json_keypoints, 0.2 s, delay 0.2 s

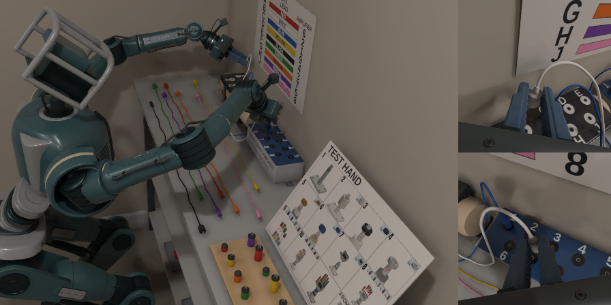R 643 -81 149, 60 34 -72, 55 -83 7, 10. L 700 262 187, 72 -58 -38, -64 -77 -5, 16. Base. Camera -38 -1301 951, 34 76 -56, 93 -38 5
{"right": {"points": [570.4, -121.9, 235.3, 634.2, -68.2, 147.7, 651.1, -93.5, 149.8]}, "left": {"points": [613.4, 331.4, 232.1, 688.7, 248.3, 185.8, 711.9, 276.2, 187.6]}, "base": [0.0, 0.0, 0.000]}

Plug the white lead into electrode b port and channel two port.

{"right": {"points": [583.5, -100.8, 196.0, 661.5, -45.0, 123.2, 671.5, -62.7, 123.1]}, "left": {"points": [614.1, 328.2, 171.2, 699.3, 251.1, 134.9, 711.6, 267.4, 134.9]}, "base": [-0.1, 0.0, 0.000]}
